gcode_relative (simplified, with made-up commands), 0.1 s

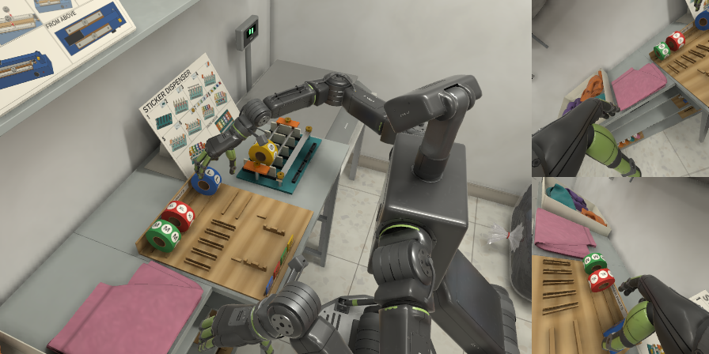R 584 -76 930, 15 13 -98, 75 62 20, 86, tips 15 -3 125, 24 97 126, 6 97 126, -10 40 66, -21 39 60. L 311 440 1019, -1 0 -100, -100 0 1, 96, tips 15 12 123, 21 -106 124, 4 -106 125, -13 -107 122, -28 -104 102. Base. Camera 147 783 1792, 23 -70 -68, -95 -31 0

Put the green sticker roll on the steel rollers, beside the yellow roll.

T1 G91 G1 X9.2 Y21.5 Z-3.7 A1.1 B-0.6 C-4.4 S91.5
T1 M100 (thumb) 0.0 -2.3 0.0
T1 M100 (index) 0.2 2.0 0.0
T1 M100 (middle) 0.0 2.2 0.0
